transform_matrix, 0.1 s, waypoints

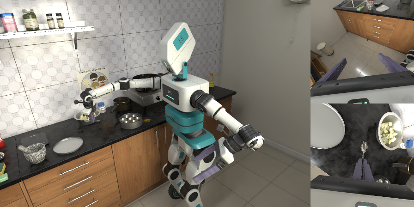R 606 -397 137, -10 -41 -91, -61 -69 38, 6. L 333 528 232, 60 -42 -68, -63 -78 -8, 128. Base. Camera 779 1086 849, -40 -83 -40, -89 46 -6
right matrix: 0.783 -0.614 -0.098 0.606 -0.595 -0.693 -0.407 -0.397 0.182 0.377 -0.908 0.137; gripper: 0.006
left matrix: 0.493 -0.626 0.604 0.333 -0.472 -0.776 -0.419 0.528 0.731 -0.079 -0.678 0.232; gripper: 0.128
base: 0.000 0.000 0.000

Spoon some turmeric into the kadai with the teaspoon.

right matrix: 0.636 -0.771 -0.040 0.615 -0.726 -0.579 -0.372 -0.391 0.264 0.265 -0.928 0.116; gripper: 0.000
left matrix: 0.493 -0.626 0.604 0.332 -0.472 -0.776 -0.419 0.529 0.731 -0.079 -0.678 0.232
